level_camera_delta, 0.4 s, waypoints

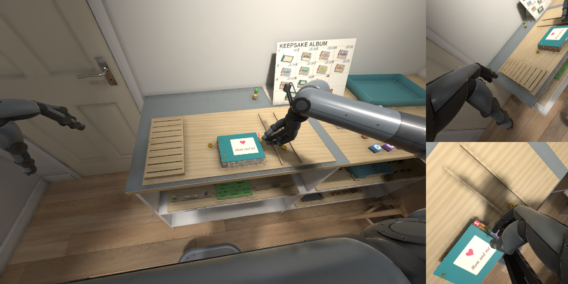R 214 484 397, -74 67 -11, 66 75 8, 14, tips 16 32 124, 25 62 124, 6 62 124, -13 40 67. L -336 267 203, -1 100 0, -21 0 -98, 96, tips 17 13 122, 29 -106 123, 6 -107 125, -18 -107 121. Base. Head -8 52. Camera 574, 0 79 62, 100 0 0

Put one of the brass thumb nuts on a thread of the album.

R517466502513484461501t500500500i500500500m500500500r500500500 L500500500t500500500i500500500m500500500r500500500 B500500500
